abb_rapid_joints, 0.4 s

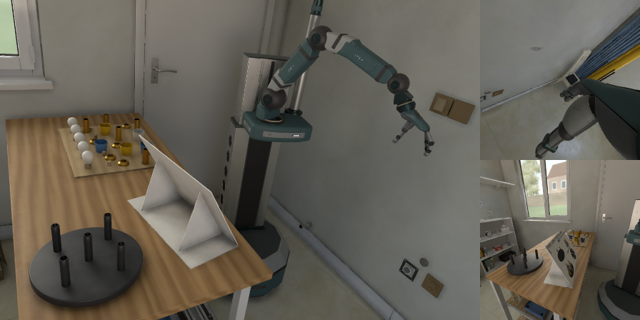R joints -35 23 88 32 1, 559 372 339, 0 1 -100, 82 57 0, 96, tips 15 -12 123, 21 106 124, 4 106 125. Torso joints 614. Base. Camera 1566 -624 796, -85 29 -44, 25 96 14
MoveAbsJ [-35.2,22.6,88.1,32.3,0.6], vmax, fine, tool0;
g_MoveTo 96.0;
Set_thumb [15.0,-12.0,123.1];
Set_index [21.2,105.6,124.3];
Set_middle [4.0,106.3,125.3];
Set_torso [613.9];
Set_base [0.0,0.0,0.0];

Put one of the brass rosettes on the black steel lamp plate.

MoveAbsJ [-35.0,22.7,88.0,32.3,0.5], vmax, fine, tool0;
Set_base [16.7,-0.8,-5.8];
